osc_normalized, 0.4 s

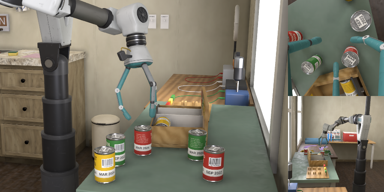R 437 -408 143, 16 -24 -96, -58 76 -29, 77, tips 0 -45 199, 39 22 200, -39 23 199. Base. Camera 615 -1497 441, -16 96 -21, 99 16 1

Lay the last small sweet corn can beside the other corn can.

[-0.187, -0.474, 0.002, 0.013, -0.013, 0.432, 0.11, 0.000, 0.000, 0.000, 0.000, 0.000, 0.000, 0.000, 0.000, 0.000, 0.000, 0.000, 0.000]
